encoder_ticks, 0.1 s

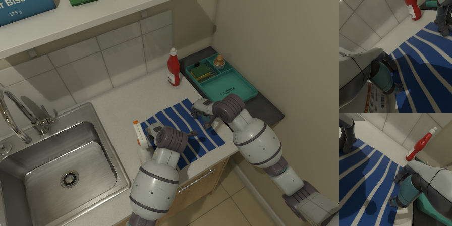R joints 23 24 0 113 19 -86 13, 646 -341 20, 0 0 -100, 100 -8 0, 54, tips 22 21 153, 30 96 155, 6 95 154. L joints 48 7 -51 99 2 -95 44, 665 -115 21, 1 9 -100, -100 8 -1, 55, tips 22 -20 153, 30 -96 155, 6 -96 154. Torso joints 548. Base. Camera 250 103 934, 47 -32 -82, -59 -81 -3
2310,2325,2051,3337,2265,1066,2197,54,22,21,153,30,96,155,6,95,154,2595,2123,1470,3180,2076,971,2554,55,22,-20,153,30,-96,155,6,-96,154,548,0,0,2048

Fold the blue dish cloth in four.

2313,2325,2049,3332,2265,1065,2196,54,22,21,153,30,94,154,6,95,154,2597,2122,1471,3177,2077,969,2552,54,22,-22,153,30,-94,155,6,-95,154,547,0,0,2048
